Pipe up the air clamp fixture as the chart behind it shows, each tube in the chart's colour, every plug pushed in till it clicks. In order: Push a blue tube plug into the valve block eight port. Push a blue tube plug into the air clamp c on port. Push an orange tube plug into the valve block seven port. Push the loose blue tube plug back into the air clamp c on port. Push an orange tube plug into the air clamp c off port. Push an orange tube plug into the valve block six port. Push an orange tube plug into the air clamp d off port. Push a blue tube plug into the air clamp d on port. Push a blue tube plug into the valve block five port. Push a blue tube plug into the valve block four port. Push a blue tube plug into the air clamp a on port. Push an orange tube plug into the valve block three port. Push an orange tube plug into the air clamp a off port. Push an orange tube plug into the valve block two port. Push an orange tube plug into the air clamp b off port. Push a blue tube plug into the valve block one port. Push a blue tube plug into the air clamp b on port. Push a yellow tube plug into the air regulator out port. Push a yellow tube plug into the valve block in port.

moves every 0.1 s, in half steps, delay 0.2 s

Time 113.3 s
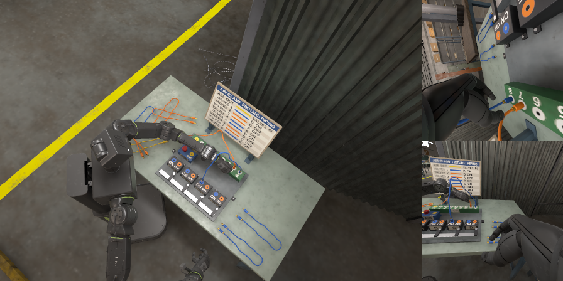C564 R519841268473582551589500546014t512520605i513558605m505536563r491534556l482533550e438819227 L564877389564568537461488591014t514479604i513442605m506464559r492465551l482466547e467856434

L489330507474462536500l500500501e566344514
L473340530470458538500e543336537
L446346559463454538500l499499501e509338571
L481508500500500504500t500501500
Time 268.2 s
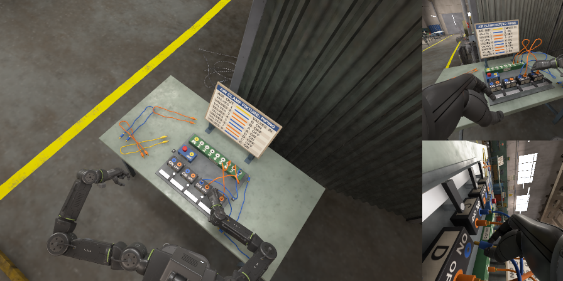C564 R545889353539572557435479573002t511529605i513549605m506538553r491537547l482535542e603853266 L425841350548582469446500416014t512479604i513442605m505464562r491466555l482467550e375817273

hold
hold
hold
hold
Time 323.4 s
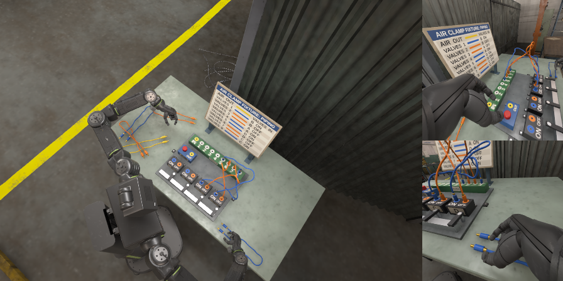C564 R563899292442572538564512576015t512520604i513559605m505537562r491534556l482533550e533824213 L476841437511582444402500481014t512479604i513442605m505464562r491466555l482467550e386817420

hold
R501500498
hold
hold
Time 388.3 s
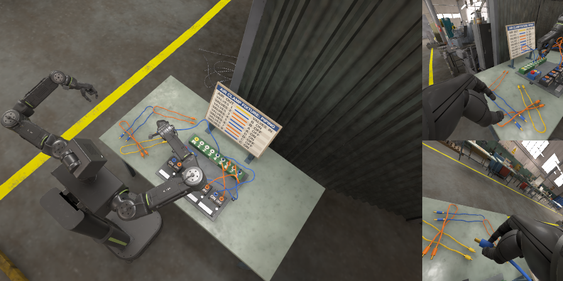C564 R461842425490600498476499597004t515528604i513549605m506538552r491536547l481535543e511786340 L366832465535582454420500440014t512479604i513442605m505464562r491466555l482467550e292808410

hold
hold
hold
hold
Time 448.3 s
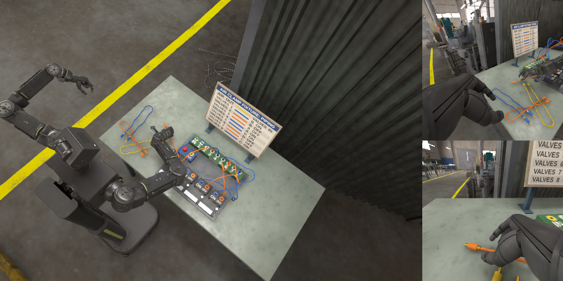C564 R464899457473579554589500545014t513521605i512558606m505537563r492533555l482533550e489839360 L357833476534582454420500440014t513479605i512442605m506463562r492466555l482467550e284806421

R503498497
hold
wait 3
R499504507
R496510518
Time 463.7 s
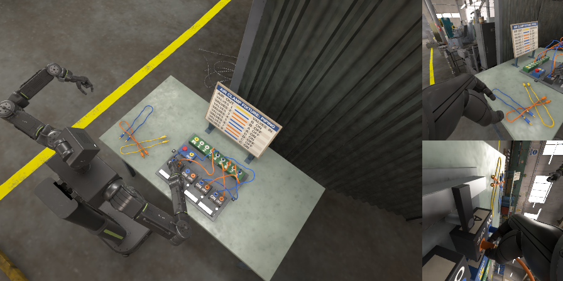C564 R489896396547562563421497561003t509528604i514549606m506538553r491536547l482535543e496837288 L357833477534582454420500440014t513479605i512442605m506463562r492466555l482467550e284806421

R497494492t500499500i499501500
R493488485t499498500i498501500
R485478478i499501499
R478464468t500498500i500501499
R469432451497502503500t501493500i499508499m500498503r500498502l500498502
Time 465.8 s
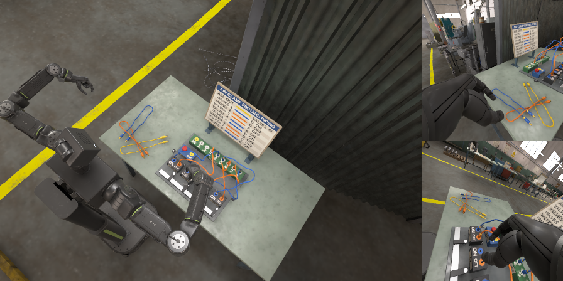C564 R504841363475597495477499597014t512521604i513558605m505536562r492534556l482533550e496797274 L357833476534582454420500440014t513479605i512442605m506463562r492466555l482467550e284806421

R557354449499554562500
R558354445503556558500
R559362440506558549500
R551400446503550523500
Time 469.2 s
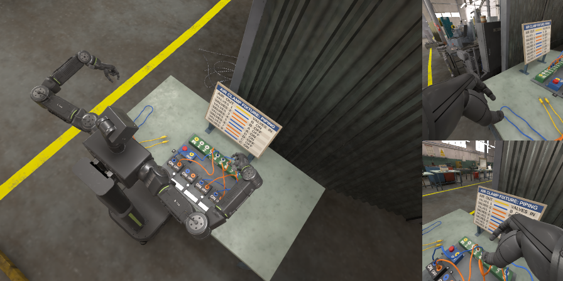C564 R554803371447582522539501592014t512521604i513558605m505536562r492534556l482532550e515779289 L389833501534582454420499440014t513479605i512442605m506463562r492466555l482467550e315806444

hold
hold
hold
hold
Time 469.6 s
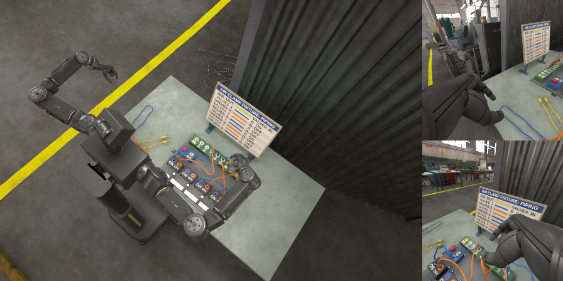C564 R553802370447582522539500592014t512521604i513558605m505536562r492534556l482532550e515779289 L388833500534582454420500440014t513479605i512442605m506463562r492466555l482467550e315806445

hold
L505502486506512503500
L516508471510526507500
L533514451517544511500
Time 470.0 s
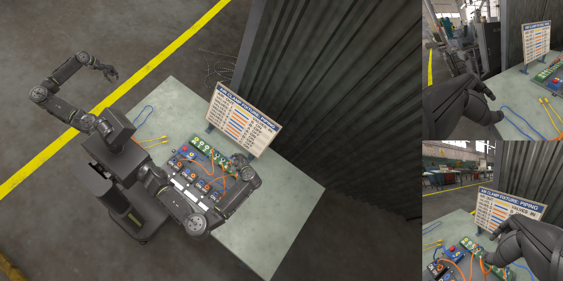C564 R553802370447582522539500592014t512521604i513558605m505536562r492534556l482532550e515779289 L388833500534582454420500440014t513479605i512442605m506463562r492466555l482467550e315806445

L541520434524558512500
L545526424529568511500
L545532421531572508500
L543540422533574506500
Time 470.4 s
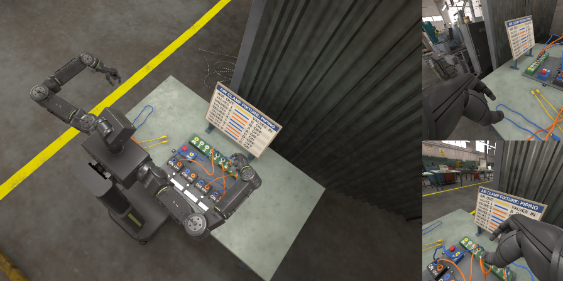C564 R553802370447582522539500592014t512521604i513558605m505536562r492534556l482532550e515779289 L392835494520587455409500458014t513479605i512442605m506463562r492466555l482467550e316805447

L540548425533572503500
L536556430533572501500
L535560431532572495500
L534562433532574492500
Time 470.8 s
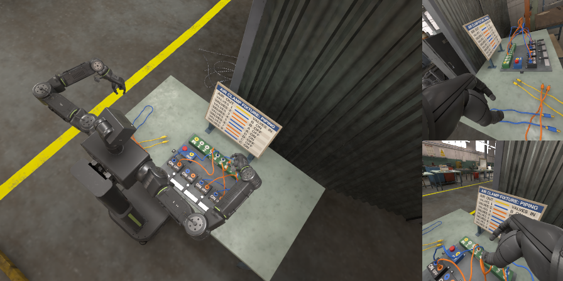C564 R553802370447582522539500592014t512521604i513558605m505536562r492534556l482532550e515779289 L399842481500595468400500498014t513479605i512442605m506463562r492466555l482467550e319805451

L531564433531574488500
L531564436529574484500
L529564434528572482500
L529564434526572478500
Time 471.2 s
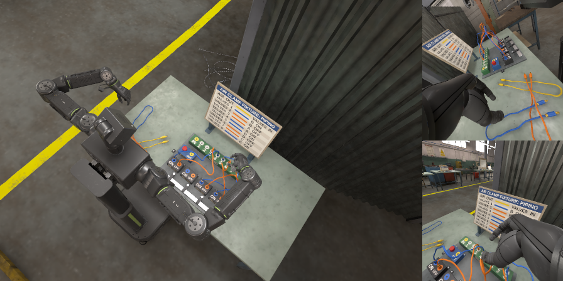C564 R553803370447582522539500592014t512521604i513558605m505536562r492534556l482532550e515779289 L405852471494599488408499539014t513479605i512442605m506463562r492466555l482467550e321804455

L528566436525572477500
L528566436522574474500
L527566437518574473500
L527566437515572470500
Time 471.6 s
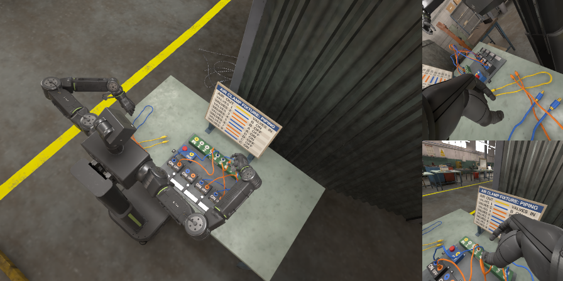C564 R553803370447582522539500592014t512521604i513558605m505536562r492534556l482532550e515779289 L410863461504600504432500573014t513479605i512442605m506463562r492466555l482467550e325805459

L527566440512572467500e546512544
L527566440509572467500
L525566441506572467500
L525566441502572466500
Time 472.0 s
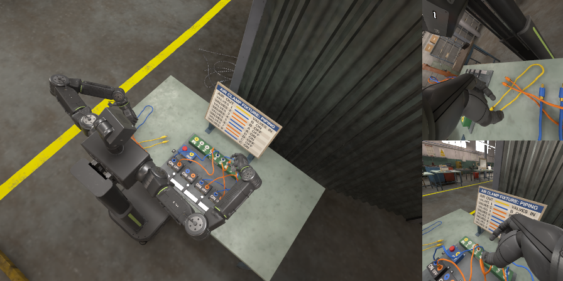C564 R553803370447582522539500592014t512521604i513558605m505536562r492534556l482532550e515779289 L416875451523597508468500595014t513479605i512442605m506463562r492466555l482467550e332807466

L528566441499574466500
L530564443496574466500
L531562441492574468500
L532558440489572468500
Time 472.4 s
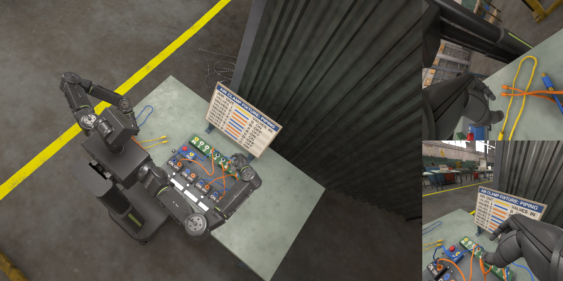C564 R554803370447582522539500592014t512521604i513558605m505536562r492534556l482532550e515779289 L421886441542590496509500600014t513479605i512442605m506463562r492466555l482467550e343811473

L534554438485570469500
L534546441484564474500e595552519
L531536447485556478500
L524526457488544483500
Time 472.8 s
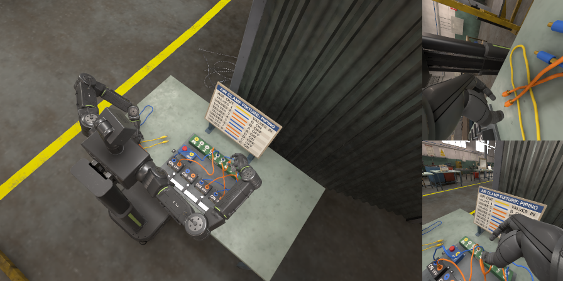C564 R554803370447582522539500592014t512521604i513558605m505536562r492534556l482532550e515779289 L427895431551581471549500587014t513479605i512442605m506463562r492466555l482467550e358820479

L517518467490534488500
L509510481
hold
hold
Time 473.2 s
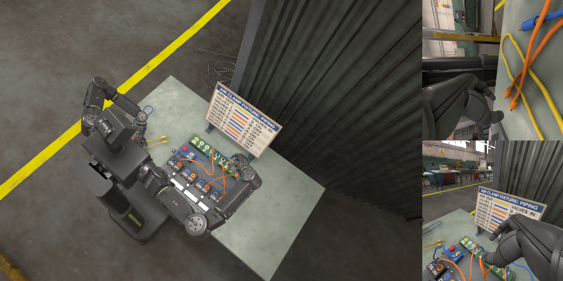C564 R554803370447582522539500592014t512521604i513558605m505536562r492534556l482532550e515779289 L432900422548572450571500570014t513479605i512442605m506463562r492466555l482467550e371827480

hold
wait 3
L496500502
hold
hold
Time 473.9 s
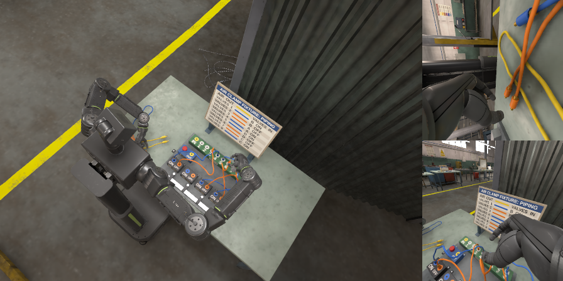C564 R554803370447582522539500592014t512521604i513558605m505536562r492534556l482532550e515779289 L433901421547571448574500567014t513479605i512442605m506463562r492466555l482467550e373828480

hold
hold
L500508500
L503518503500502500500
L504534504
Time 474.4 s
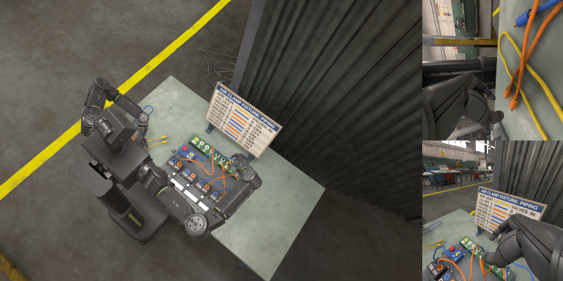C564 R554803370447582522539500592014t512521604i513558605m505536562r492534556l482532550e515779289 L433901421548571448574500567014t513479605i512442605m506463562r492466555l482467550e373828480

L504544504
L501544501
L500536500
L497522500
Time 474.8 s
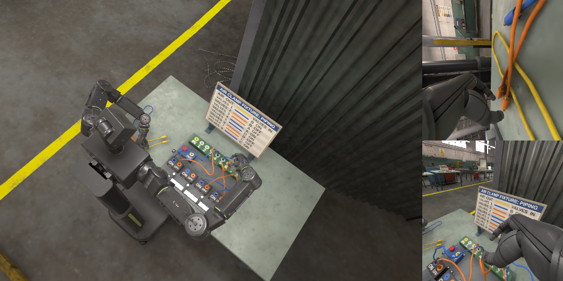C564 R554803370447582522539500592014t512521604i513558605m505536562r492534556l482532550e515779289 L434907422547571447575500567014t513479605i512442605m506463562r492466555l482467550e375831479

hold
L497504500
hold
hold
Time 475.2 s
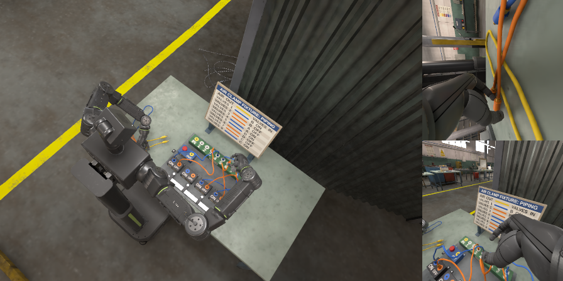C564 R554803370447582522539500592014t512521604i513558605m505536562r492534556l482532550e515779289 L434910422547571447575500567014t513479605i512442605m506463562r492466555l482467550e376834478

hold
hold
L496502499501500499500
L497504497t500496500i500503500
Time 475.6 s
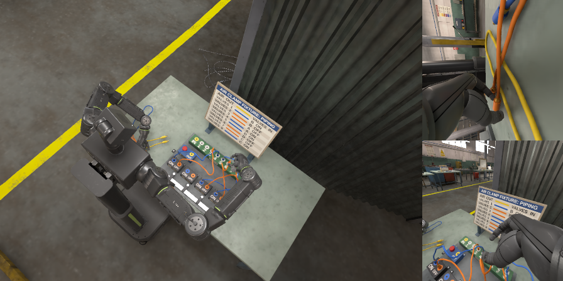C564 R554803370447582522539500592014t512521604i513558605m505536562r492534556l482532550e515779289 L434911422547571447575500567014t513479605i512442605m506463562r492466555l482467550e376834478

L496504496t500494500i501506500
L496504496
Lt500495500i501505500
Lt500495500i501505500
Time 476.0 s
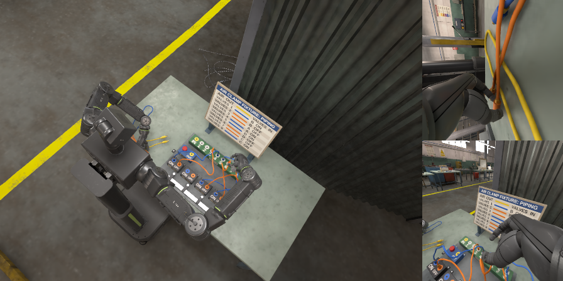C564 R554803370447582522539500592014t512521604i513558605m505536562r492534556l482532550e515779289 L434911422547571448575500567008t513475605i513446605m506463562r492466555l482467550e376834478

L497496500t500499500i500502500e504492504
L497492500t501489496i501510496m500500499r500500499
Lt502479491i503520491m500500497r500500497l500500498
Lt503472487i505526487l501500498
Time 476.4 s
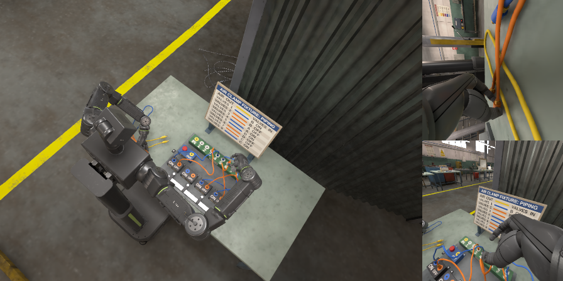C564 R554803370447582522539500592014t512521604i513558605m505536562r492534556l482532550e515779289 L433911422547571448575499567005t513473605i513449606m506463562r492466555l482467550e376834478

Lm500500497
Lt504474488i504526487m500500497r500500498l501500498
Lr500500498
Lm500500497r500500498l500500498
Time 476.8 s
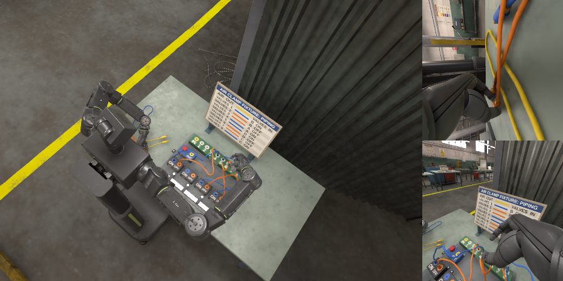C564 R554803370447582522539500592014t512521604i513558605m505536562r492534556l482532550e515779289 L433911422547571448575499567002t512471604i514450605m506463559r492466553l483467548e376833478

L497488500500498500500
L497468500501498501500m500500498r500500498l500500498
L497440503502496504500m500500498r500500498
L496410504503494508500
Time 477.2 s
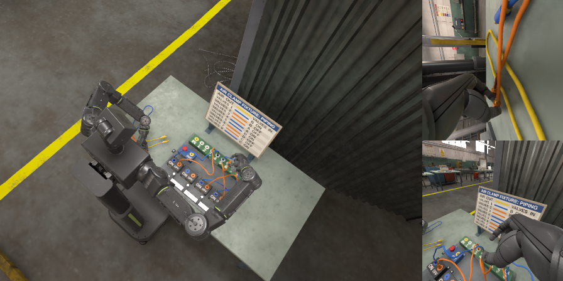C564 R554803370447582522539500592014t512521604i513558605m505536562r492534556l482532550e515779289 L433910422547571448574500567002t512471604i514450605m506463555r492467550l482467545e376833479

L494390506503492511500e475436518
L496378507505492513500m500499499r499499499l500499499e475428518
L496374507505492513500e479430513
L496374507503492514500e476432511
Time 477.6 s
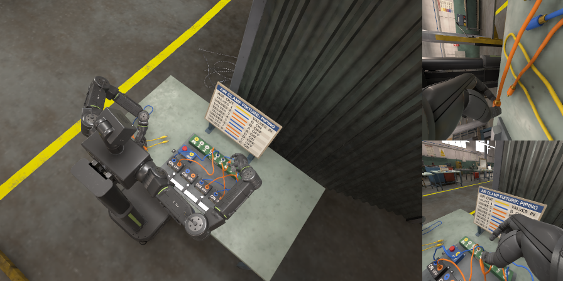C564 R554803370447582522539500592014t512521604i513558605m505536562r492534556l482532550e515779289 L433895423546574451572501570002t512471604i514450605m506463554r492467549l482467544e372826481

L495374509503490514500e475434506
L495374509503490514500t505474488r500499499l500499499e475438504
L495374509503486511500e470438499
L495374509502484507500e463440495
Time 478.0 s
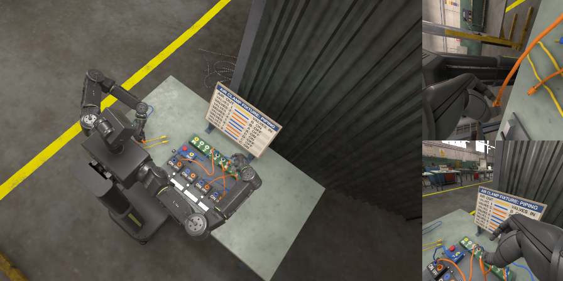C564 R554803370447582522539500592014t512521604i513558605m505536562r492534556l482532550e515779289 L433875425543579456567505574002t512471604i514450605m506462553r491466548l482466543e368814483

L495374509500480506500
L495374509497476503500
L495374509497472500500
L493374510497468497500
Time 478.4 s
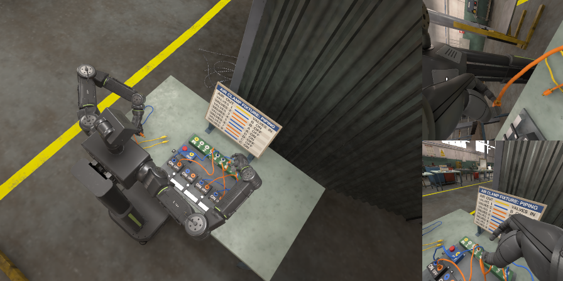C564 R554803370447582522539500592014t512521604i513558605m505536562r492534556l482532550e515779289 L432854426543582462560506580002t513471604i514450605m506462553r491465547l482465543e362804482

L493374510497466494500e436462472
L493376510497464492500e440462468
L495376509498462490500
L495376509498462490500
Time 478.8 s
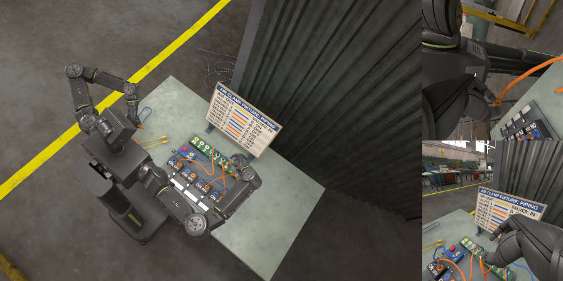C564 R554803370447582522539500592014t512521604i513558605m505536562r492534556l482532550e515779289 L432833429551581470544506589002t513471604i514450605m506462553r492465547l482465543e352798478

L495374509498462490500
L495374509498462490500
L496374510498462490500
L496374510500462489500
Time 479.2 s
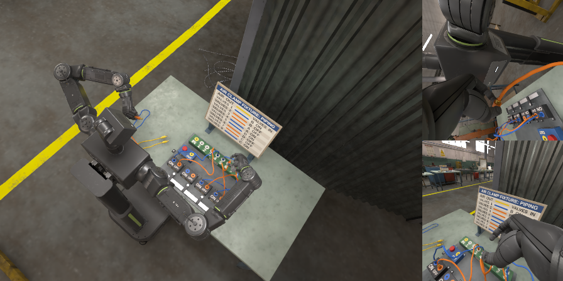C564 R553803370447582522539500592014t512521604i513558605m505536562r492534556l482532550e515779289 L432813431560578482524504597002t513471604i514450605m506462553r492465547l482465543e343793473

L496372510501462490500e483468483
L495372509501462490500
L496372507501462490500
L496374507501462490500
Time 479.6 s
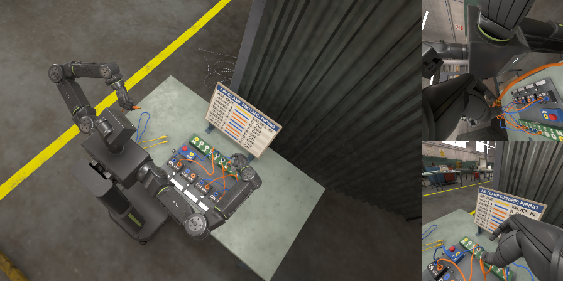C564 R553803370447582522539500592014t512521604i513558605m505536562r492534556l482532550e515779289 L431795433566575494505503600002t513471604i514450605m506462553r492465547l482465543e339789470

L497372509504460490500
L496372507504460490500e514444488
L496378507504462490500e514440485
L496388507503466491500e515442484
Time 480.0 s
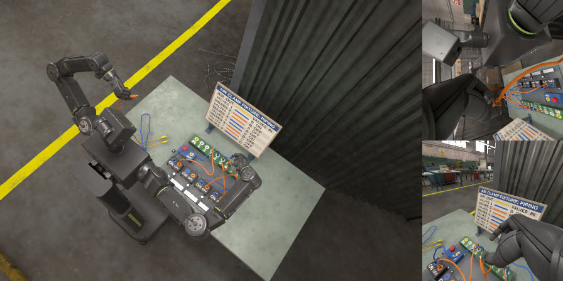C564 R553803370447582522539500592014t512521604i513558605m505536562r492534556l482532550e515779289 L431771435569571513481501598002t513471604i514450605m506462553r492465547l482465543e340782469

L494402506504470493500e517446485
L496418504503476494500e517454485
L497434503503480494500
L497450503503484497500
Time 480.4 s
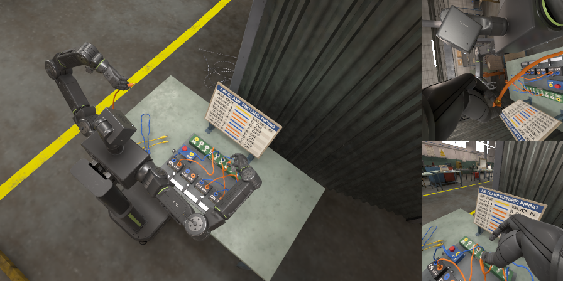C564 R553803370447582522539500592014t512521604i513558605m505536562r492534556l482532550e515779289 L431753437568568527463500593002t513471604i514450605m506462553r492465547l482465543e343772466

L496464502503490497500
L497480500501494499500
hold
hold
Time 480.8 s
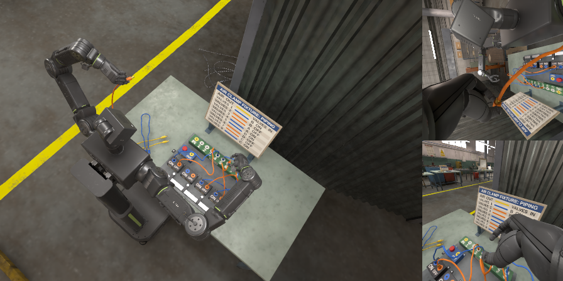C564 R554803370447582522539500592014t512521604i513558605m505536562r492534556l482532550e515779289 L431745438566567534455500589002t513471604i514450605m506462553r492465547l482465543e345766464

hold
hold
hold
hold
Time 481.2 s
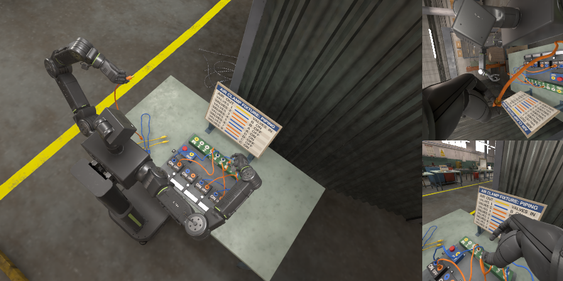C564 R553803370447582522539500592014t512521604i513558605m505536562r492534556l482532550e515779289 L431745438566567534454500589002t513471604i514450605m506462553r492465547l482465543e345766464

hold
L496500499
hold
hold
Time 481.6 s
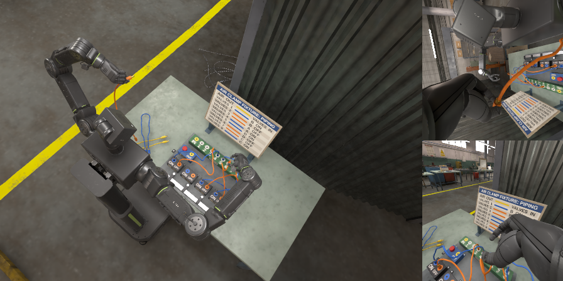C564 R554803370447582522539500592014t512521604i513558605m505536562r492534556l482532550e515779289 L431745438566567534454500589002t513471604i514450605m506462553r492465547l482465543e345766464

hold
hold
hold
hold
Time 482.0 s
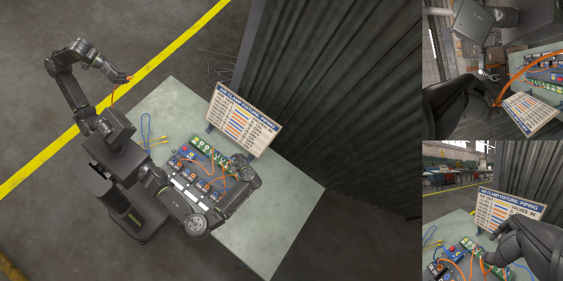C564 R554803370447582522539500592014t512521604i513558605m505536562r492534556l482532550e515779289 L431745438566567534454500589002t513471604i514450605m506462553r492465547l482465543e345766464

hold
hold
hold
hold
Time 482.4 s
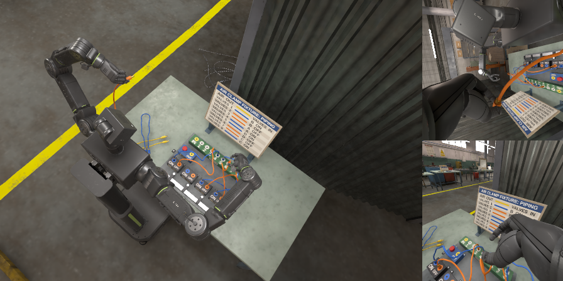C564 R554803370447582522539500592014t512521604i513558605m505536562r492534556l482532550e515779289 L431745438566567534454500589002t513471604i514450605m506462553r492465547l482465543e345766464

hold
hold
hold
hold
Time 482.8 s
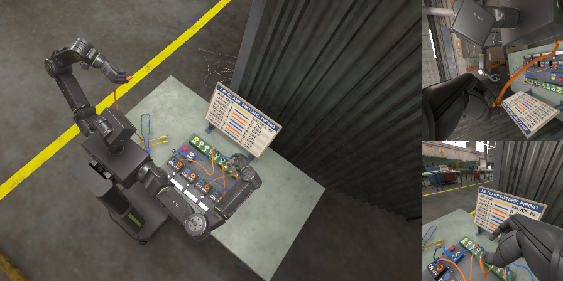C564 R554803370447582522539500592014t512521604i513558605m505536562r492534556l482532550e515779289 L431745438566567534454500589002t513471604i514450605m506462553r492465547l482465543e345766464

hold
hold
hold
hold
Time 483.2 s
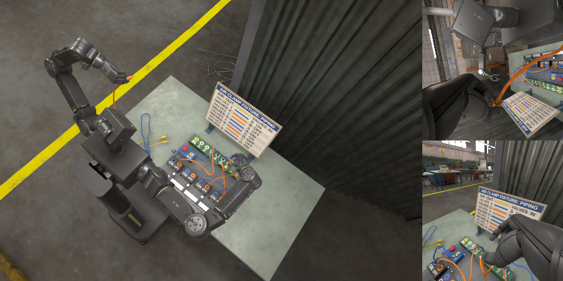C564 R554803370447582522539500592014t512521604i513558605m505536562r492534556l482532550e515779289 L431745438566567534454500589002t513471604i514450605m506462553r492465547l482465543e345766464

hold
hold
hold
hold
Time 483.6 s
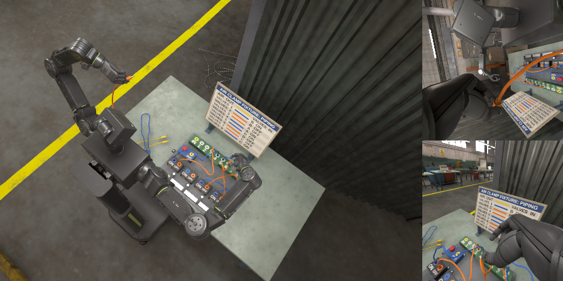C564 R554803370447582522539500592014t512521604i513558605m505536562r492534556l482532550e515779289 L431745438566567534454500589002t513471604i514450605m506462553r492465547l482465543e345766464

hold
hold
hold
hold
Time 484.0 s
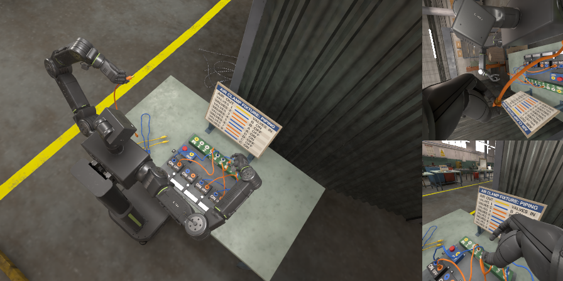C564 R554803370447582522539500592014t512521604i513558605m505536562r492534556l482532550e515779289 L431745438566567534454500589002t513471604i514450605m506462553r492465547l482465543e345766464

hold
hold
hold
hold
